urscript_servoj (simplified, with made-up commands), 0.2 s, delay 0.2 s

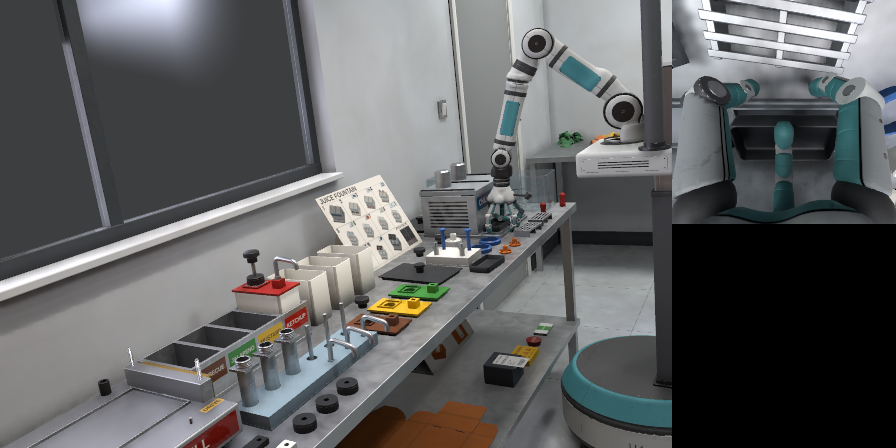R joints -12 39 125 -2 12 -23, 473 88 30, 8 1 -100, 79 61 7, 83, tips 0 -57 147, 55 -18 146, 45 58 146, 11 -15 113, -65 -23 147. Torso joints 699. Base. Camera -370 2267 616, 58 -79 -21, -82 -56 -14
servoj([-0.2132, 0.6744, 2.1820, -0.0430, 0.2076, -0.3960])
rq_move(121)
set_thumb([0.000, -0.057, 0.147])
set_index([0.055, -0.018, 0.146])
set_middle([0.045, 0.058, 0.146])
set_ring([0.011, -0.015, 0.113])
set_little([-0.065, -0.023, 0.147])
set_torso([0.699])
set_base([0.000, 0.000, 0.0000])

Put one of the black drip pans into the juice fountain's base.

servoj([-0.2156, 0.6466, 2.1899, -0.0541, 0.2354, -0.3834])
rq_move(146)
set_index([0.054, -0.017, 0.147])
set_middle([0.034, 0.049, 0.148])
set_little([-0.054, -0.015, 0.148])
